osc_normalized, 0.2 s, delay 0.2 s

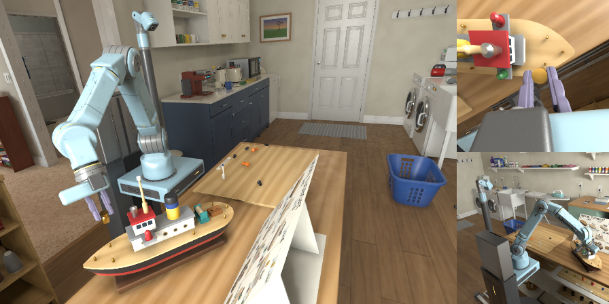R 324 -488 1028, 43 -14 -89, -38 -93 -3, 19. Base. Camera 840 -836 1390, -40 83 -39, 91 41 -6

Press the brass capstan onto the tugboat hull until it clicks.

[-0.005, -0.076, -0.130, -0.025, -0.042, -0.047, 1.00, 0.000, 0.000, 0.000]
